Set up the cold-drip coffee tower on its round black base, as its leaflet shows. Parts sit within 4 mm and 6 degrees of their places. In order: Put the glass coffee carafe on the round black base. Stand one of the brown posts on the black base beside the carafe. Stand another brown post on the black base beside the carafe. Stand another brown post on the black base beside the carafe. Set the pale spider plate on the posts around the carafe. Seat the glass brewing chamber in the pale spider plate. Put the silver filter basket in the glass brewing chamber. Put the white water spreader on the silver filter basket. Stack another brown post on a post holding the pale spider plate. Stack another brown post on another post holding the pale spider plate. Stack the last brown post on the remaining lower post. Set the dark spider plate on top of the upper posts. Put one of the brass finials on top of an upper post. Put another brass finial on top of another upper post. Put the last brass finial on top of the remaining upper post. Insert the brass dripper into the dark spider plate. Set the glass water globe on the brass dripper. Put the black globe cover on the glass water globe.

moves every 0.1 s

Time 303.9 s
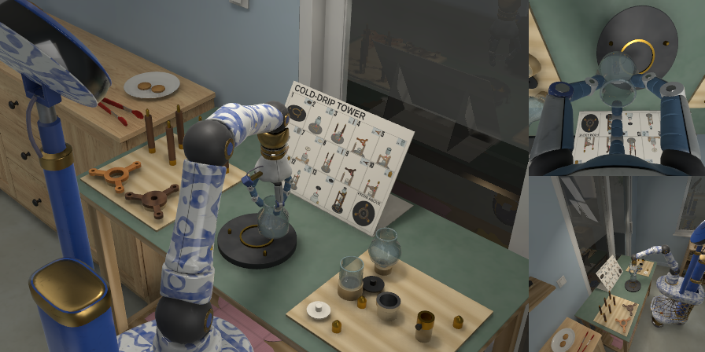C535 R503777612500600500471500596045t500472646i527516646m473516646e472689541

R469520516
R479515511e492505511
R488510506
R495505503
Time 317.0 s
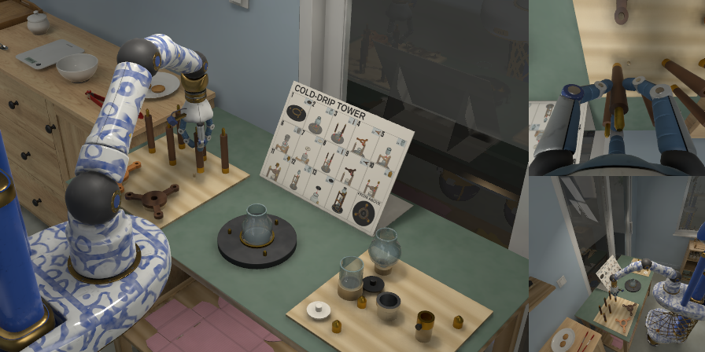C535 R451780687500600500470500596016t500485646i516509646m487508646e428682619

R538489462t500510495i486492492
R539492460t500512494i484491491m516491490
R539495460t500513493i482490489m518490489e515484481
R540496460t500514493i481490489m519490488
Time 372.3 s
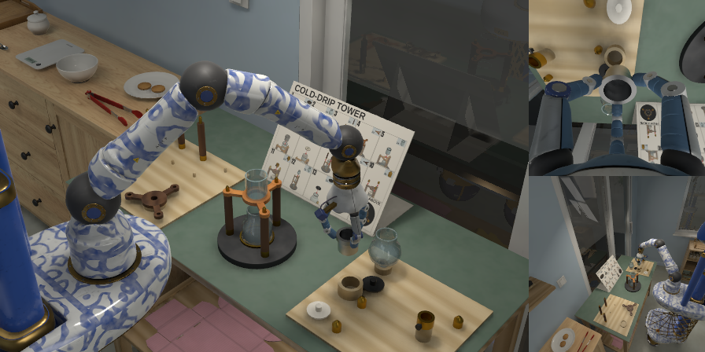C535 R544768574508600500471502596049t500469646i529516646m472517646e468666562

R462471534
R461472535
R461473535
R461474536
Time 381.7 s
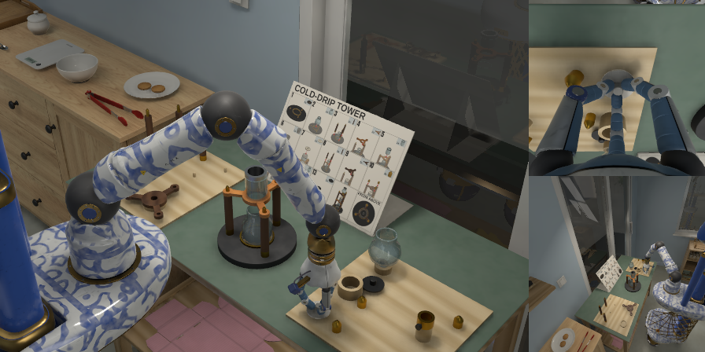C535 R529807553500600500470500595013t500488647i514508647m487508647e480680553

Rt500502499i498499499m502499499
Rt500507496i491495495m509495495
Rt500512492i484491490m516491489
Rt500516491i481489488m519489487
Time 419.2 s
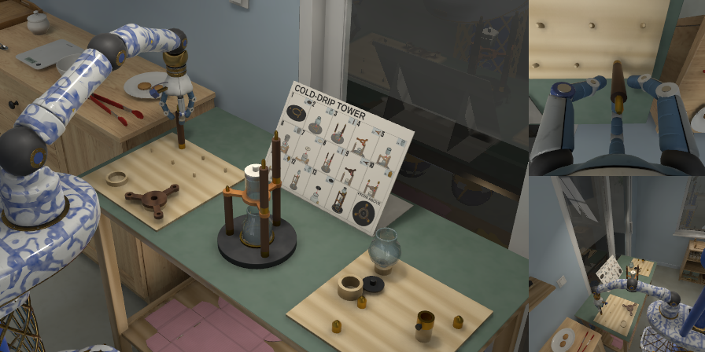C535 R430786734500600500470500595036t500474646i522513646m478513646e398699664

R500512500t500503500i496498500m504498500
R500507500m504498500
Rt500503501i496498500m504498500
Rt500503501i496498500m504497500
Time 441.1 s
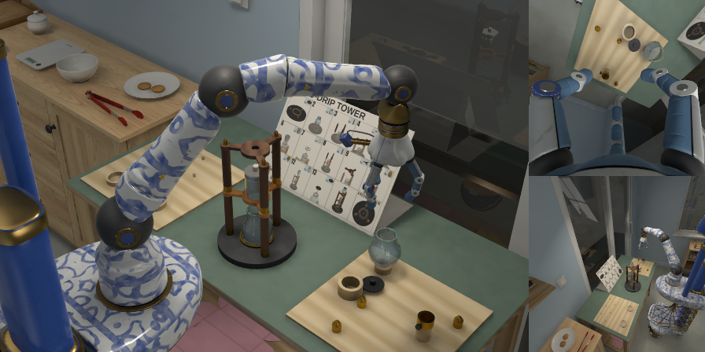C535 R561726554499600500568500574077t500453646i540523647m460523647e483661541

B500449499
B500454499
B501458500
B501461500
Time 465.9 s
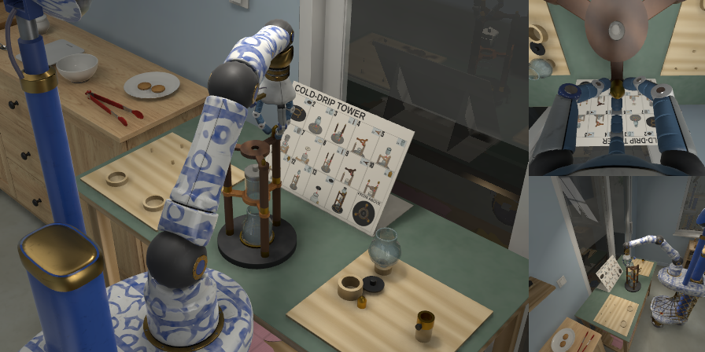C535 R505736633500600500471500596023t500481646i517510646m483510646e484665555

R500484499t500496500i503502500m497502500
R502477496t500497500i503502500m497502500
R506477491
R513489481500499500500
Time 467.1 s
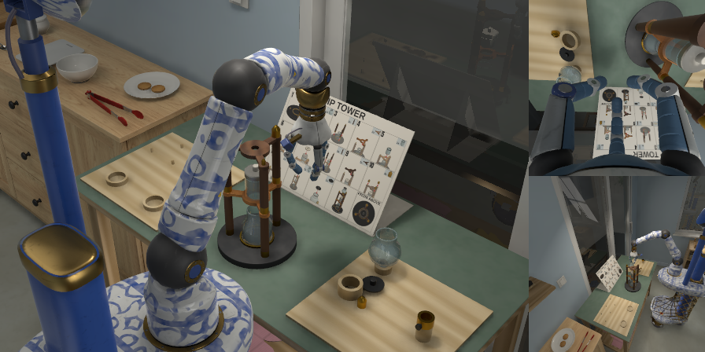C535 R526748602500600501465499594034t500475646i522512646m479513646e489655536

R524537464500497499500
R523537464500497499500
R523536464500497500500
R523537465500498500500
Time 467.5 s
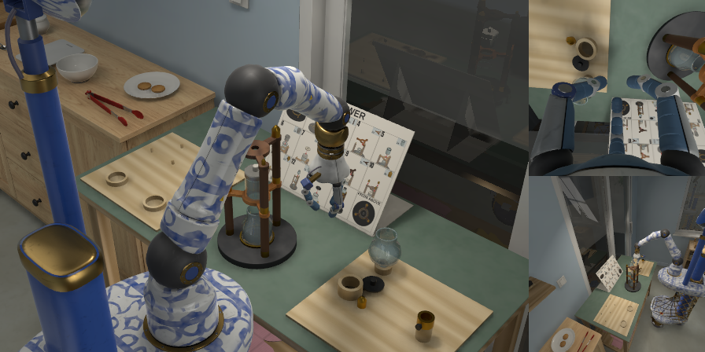C535 R536763587500600500461500592034t500475646i522513646m479513646e495656533

R523538466500498499500
R522539465500497499500
R522538466
R522539466500498500500
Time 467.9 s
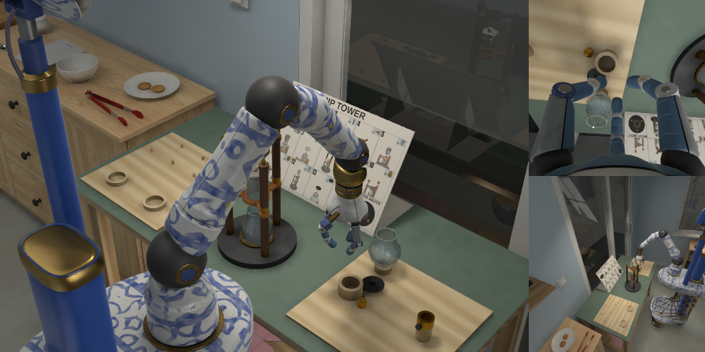C535 R546780573500600500457500590034t500475646i522513646m479513646e504661531

R521539468500498499500
R518535472
R514529478500499499500
R509521485
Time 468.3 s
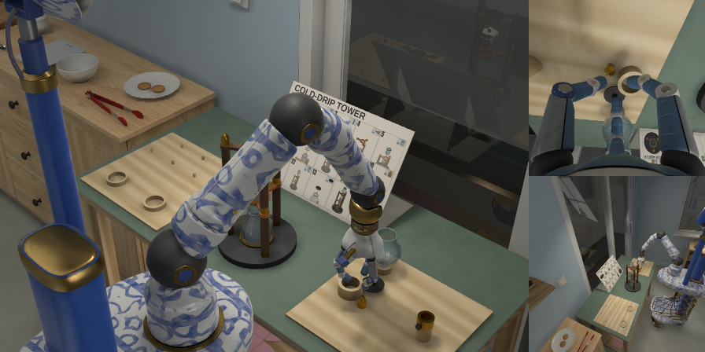C535 R554795561500600501455500589034t500475646i522513646m479513646e514669529

R505514491
hold
R501501499
hold
R500500500
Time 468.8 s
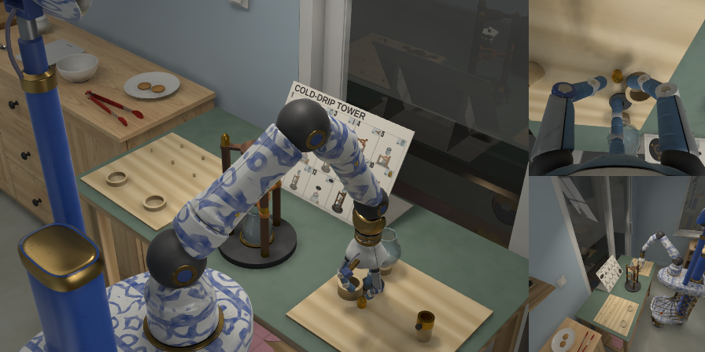C535 R555798559501600501455500589034t500475646i522513646m479513646e517671528

hold
hold
R500504500
R500510501
R500516501
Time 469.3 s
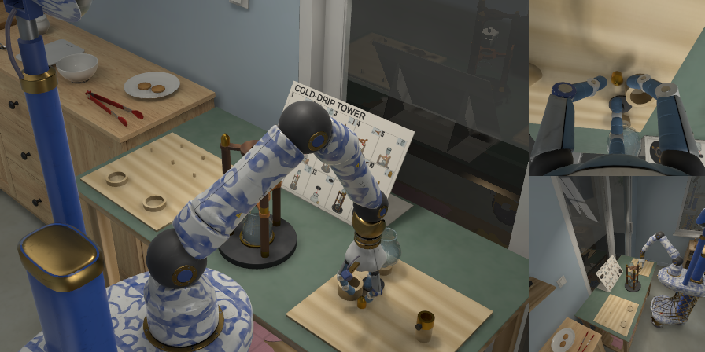C535 R555800559500600500455500589034t500475646i522513646m479513646e518672529

R500519501
R499517501
R500514500t500502500i498499500m501499500
R500509500t500504500i496498500m503498500
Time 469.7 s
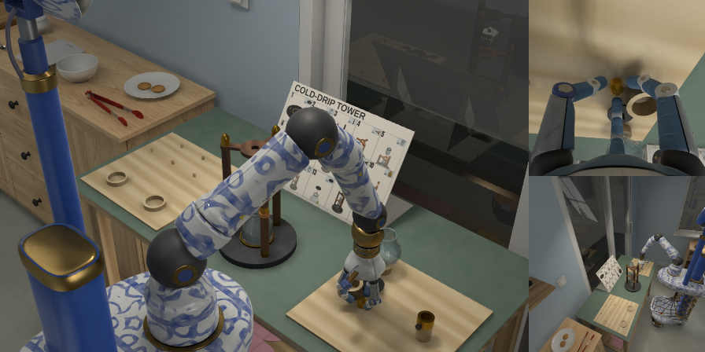C535 R555807559500600500455500589034t500475646i522512646m479512646e521677531

R500506500i496498500
Rt500504500i496498500m503498500
Rt500504500i496498500m503498500
Rt500504500i496498500m503498500
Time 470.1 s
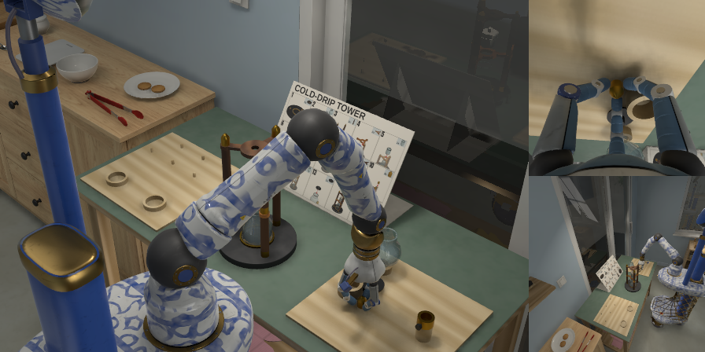C535 R555809559501600501455500589024t500481646i517510647m482510646e521678532

Rt500504500i496497500m504498500
Rt500504500i496497500m504498500
Rt500499500i498499500m499500500
Rt500504498i494497497m506496497
Rt500509495i488493492m512493493
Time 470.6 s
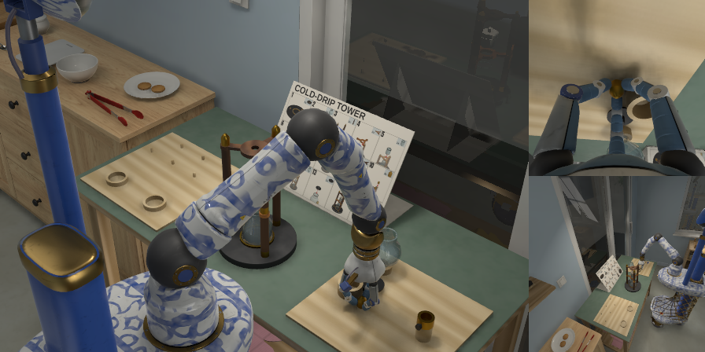C535 R555809559501600501455500589019t500483646i514508647m484509647e521678532

R500499500t500509496i489494493
R500493500
R499485500i490495495
R496472503m510494495
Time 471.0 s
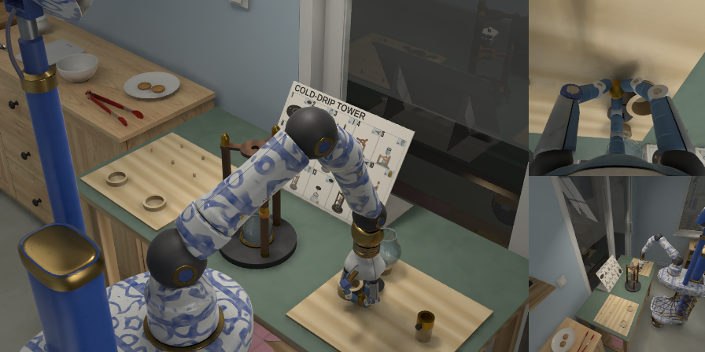C535 R555806559501600501455500589016t500484646i513507646m485508646e520676531

R492461506500501500500
R487454510500502501500t500509496i489494494m512493494
R483453513500502501500t500511495i487493493m513492493
R479453516499502501500t500512495i485492492m515491492
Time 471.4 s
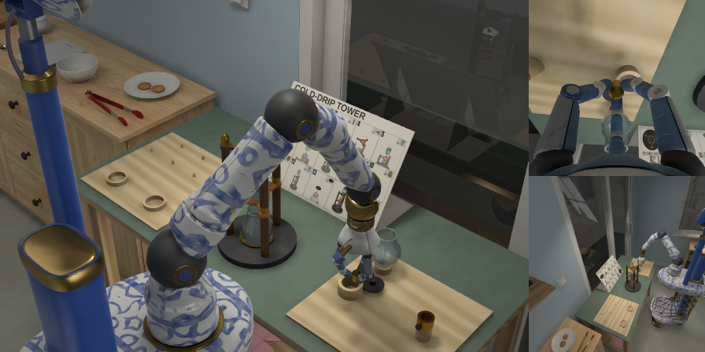C535 R550788563501600501457500590016t500484646i513507646m485508646e510664528

R476455518499502501500
R474456520500503501500
R473458520500503501500i486493492
R472459521500503501500
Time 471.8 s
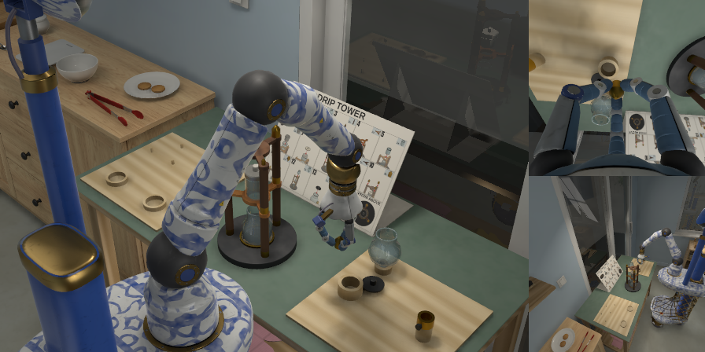C535 R539770570501600501460500592016t500484646i513507646m485508646e496655526

R471460523
R470461523500503501500
R470462523500503501500
R469464524500503500500
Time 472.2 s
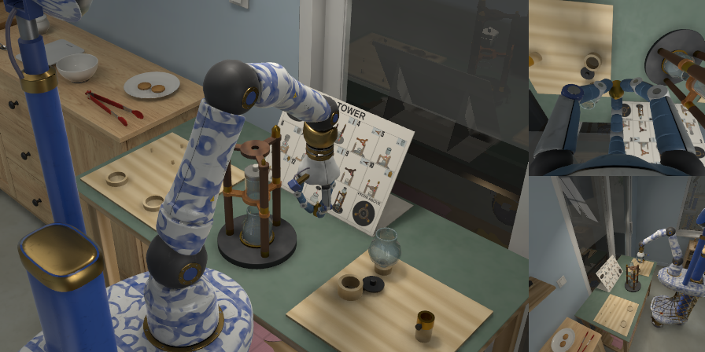C535 R527753580501600501464500593016t500484646i513507646m485508646e484649524

R468465525499503500500
R466465526499502501500
R467467525500502501500
R466468526500502501500
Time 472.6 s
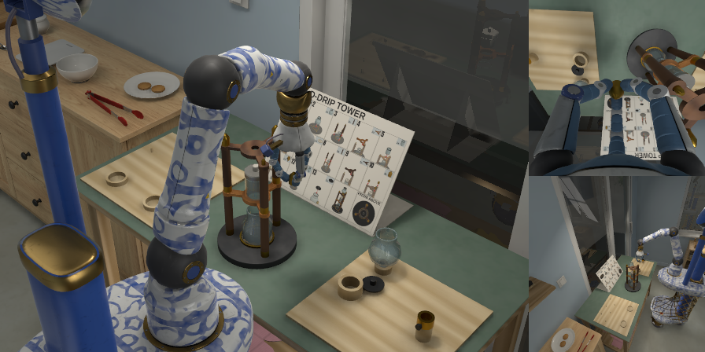C535 R513739590501600500468500595016t500484646i513507646m485508646e477647523

R466471525500502501500
R469477524
R474485520500501501500
R483495513
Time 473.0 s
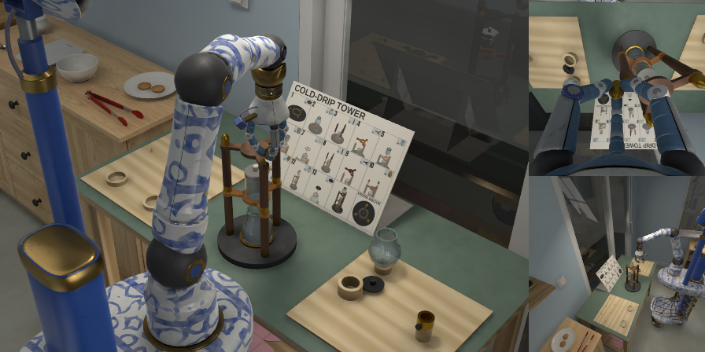C535 R501730599501600500470500595016t500484646i513507646m485508646e474647525

R490501507
R496502503
R499501501
hold
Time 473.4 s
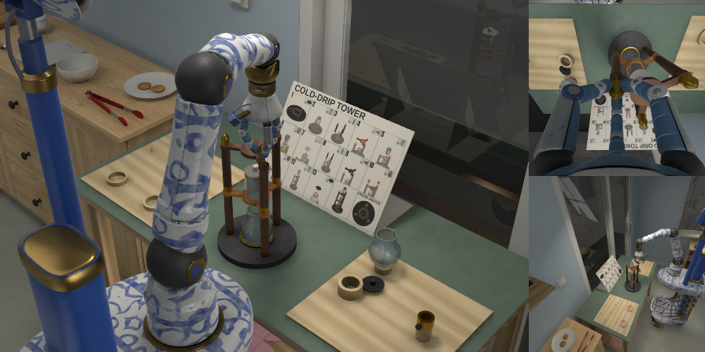C535 R497730601500600500470500595016t500484646i513507646m485508646e474647527

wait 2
R500501500
R500503500
R500505500
R500505500
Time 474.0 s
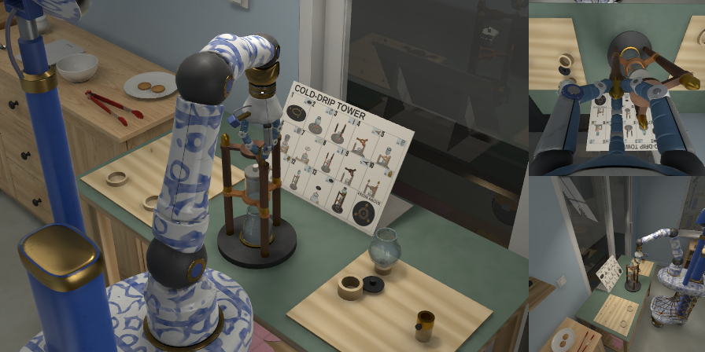C535 R497731602500600500470500595016t500484646i513507646m485508646e474647527

R500505500500500499500t500512494i486494493m514490492
R500504500
R500504500
R500504500
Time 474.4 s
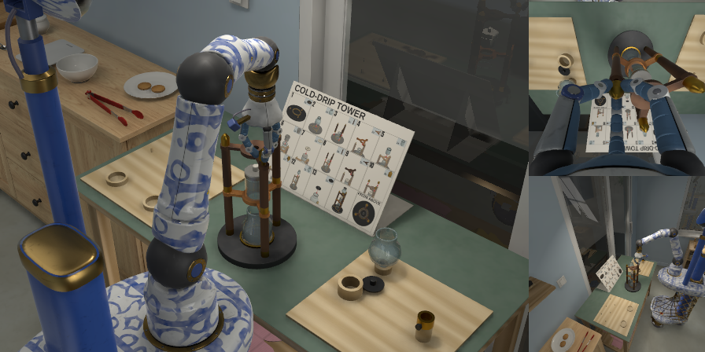C535 R497733602501600500470500595016t500484646i512507646m485508646e474647527

R500504500
R500504500
R500505499
R500505499
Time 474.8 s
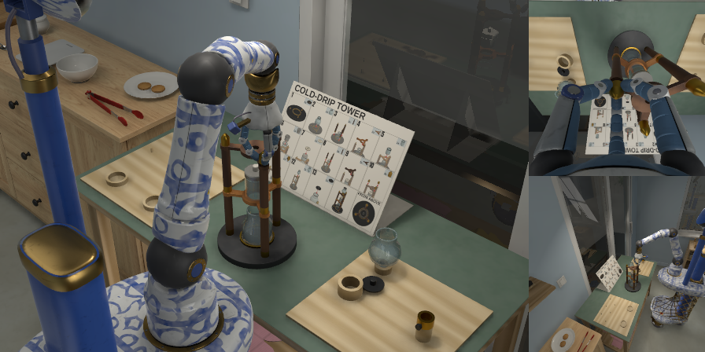C535 R497735602501600500470500595016t500484646i512508646m485508646e475647528

R500504500
R500504500
R500503500
hold
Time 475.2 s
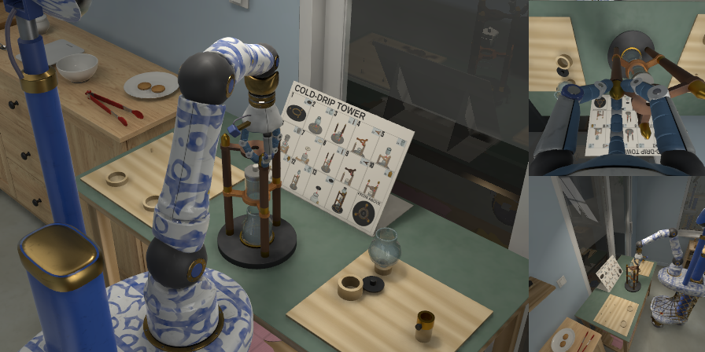C535 R497736602501600500470500595015t500485646i512508646m485508646e475648528

R500500500
hold
R500500500
hold
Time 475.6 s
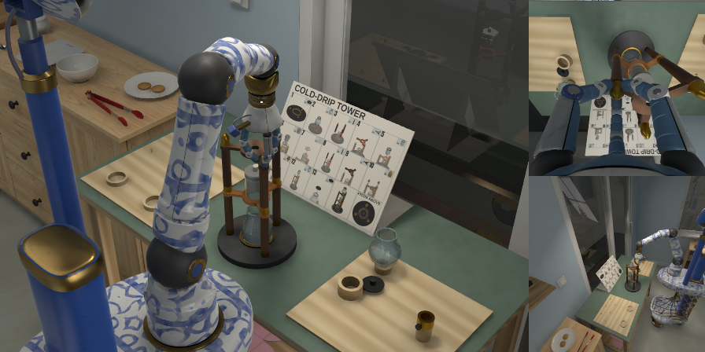C535 R497736602501600500470500595015t500485646i512508646m485508646e475648528

hold
hold
Rt500506497i493496496m508495496
Rt500501500i499500500m501500500
Rt500499500i501500500m499500500
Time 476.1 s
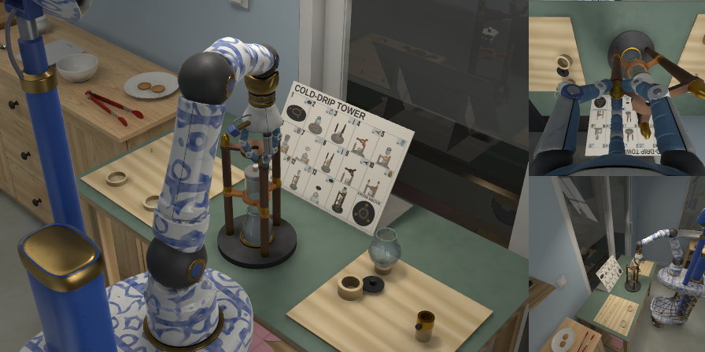C535 R497736602501600500470500595017t500484646i513508646m484509646e475648528

Rt500498500i501501500m499500500
Rt500498500i501501500m498500500
Ri501501500
Rt500499500
Ri502501500
R500496500t500495500i506503500m497503500
R500489500t500495500
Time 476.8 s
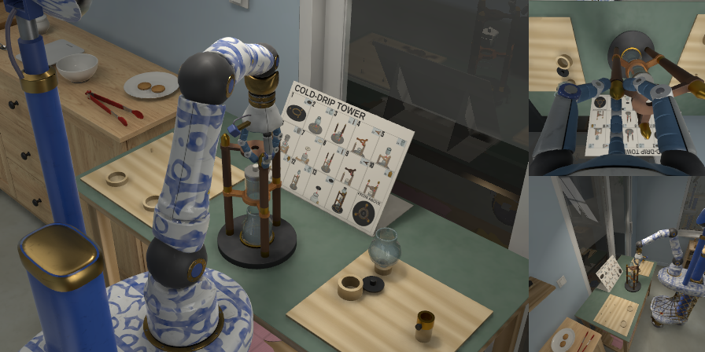C535 R497736602501600500470500595024t500480646i517510646m481510646e475648528

R502480499t500495500i505502500m497503500
R506474496t500491500i508504500m493504500
R516478489t500490500i509505500m491505500
R528489479
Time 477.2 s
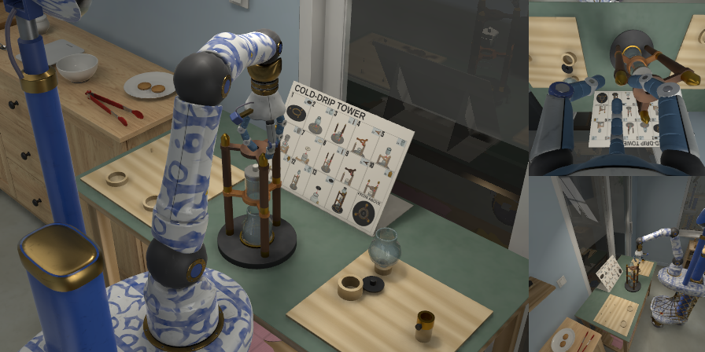C535 R500727600501600500470500595043t500470646i525515646m475515646e473646525

R538500471
R543509467
R544516467
R543520468500501500500
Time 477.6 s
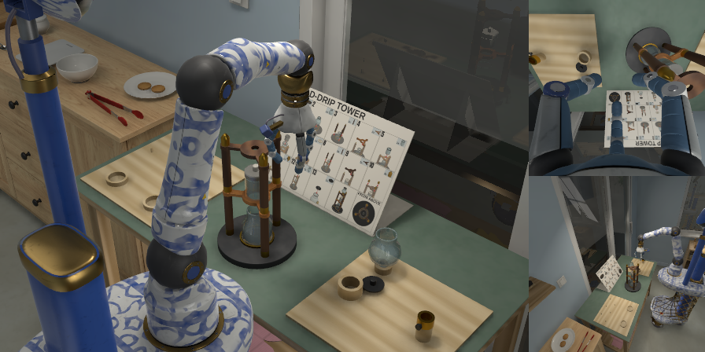C535 R517730587500600500470500595051t500467646i529517646m471517647e475646521

R542522468
R541523468
R541525469
R541526469
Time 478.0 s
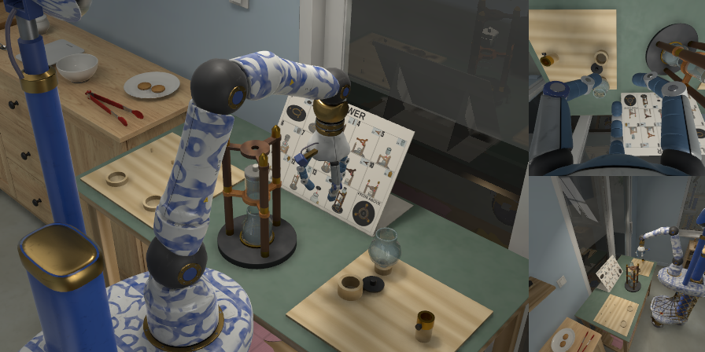C535 R532738576500600500471500596052t500467646i529517646m470517647e482647520

R540527469
R539527469
R539528470
R539529471
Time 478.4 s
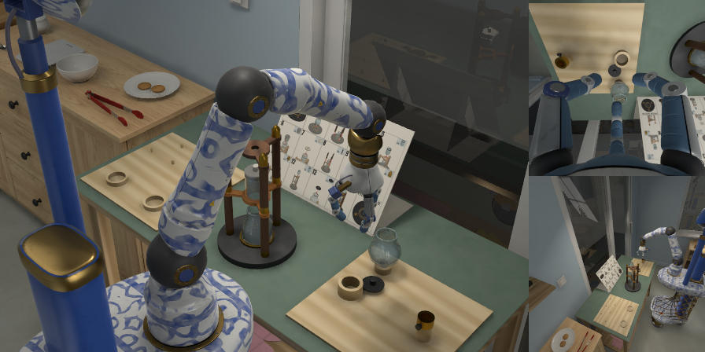C535 R551751561499600500471500596052t500467646i529517646m470517647e493651520

R538530471
R537531471
R538532472
R537533473
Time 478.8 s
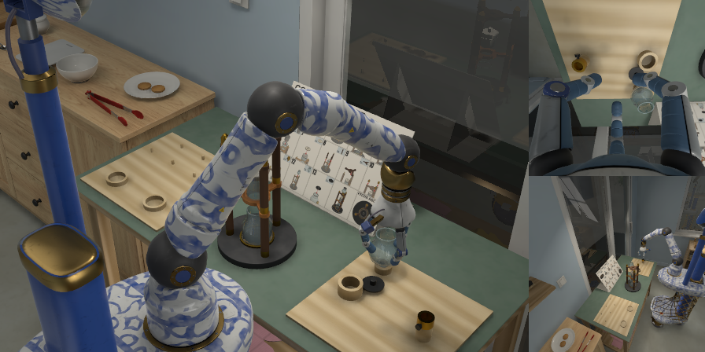C535 R565763551499600500471500596052t500467646i529517646m470517647e506659520

R536535473
R535536474
R531535477501501499500
R525533481
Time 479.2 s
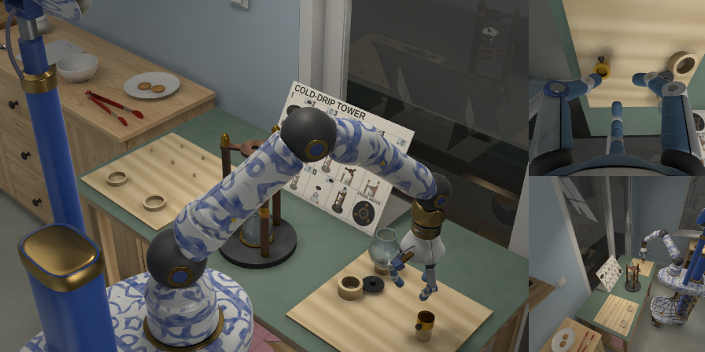C535 R582779538499600500471500596052t500467646i529517646m470517647e520670517

R517527487
R509520494
R504512499
hold
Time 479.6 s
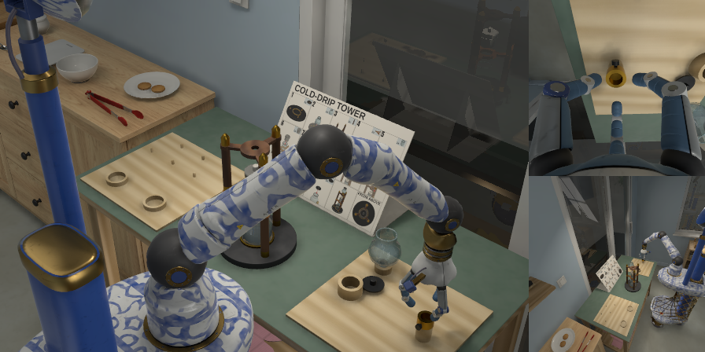C535 R587788535499600501471499596052t500467646i529517646m470517647e526677516

R500501500
hold
hold
hold
R500506500
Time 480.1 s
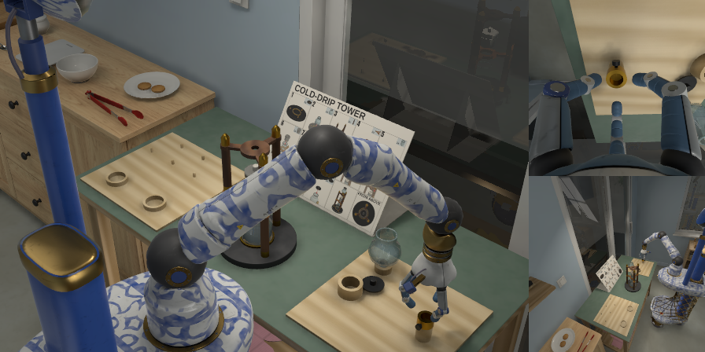C535 R587789535500600500471499596052t500467646i529517646m470517647e526677516

R500514499
R500519499
R500519499t500502500i498499500m502499500
R500514500t500504500i496498500m504498500
